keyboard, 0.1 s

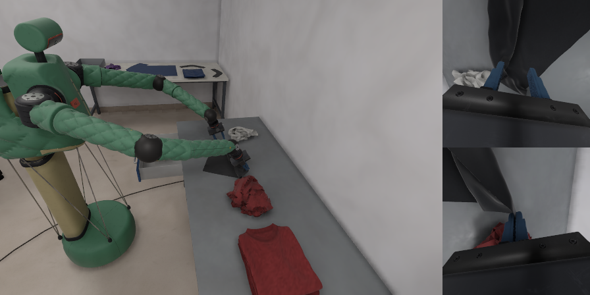R 210 905 1053, 54 84 13, 82 -55 18, 2. L 41 894 1346, 36 93 7, -93 36 -10, 47. Base. Camera 1814, 3 58 81, 100 -5 0

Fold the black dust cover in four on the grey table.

R> d3 s1 x2 L> a7 f2 s19 e2 j2 z4
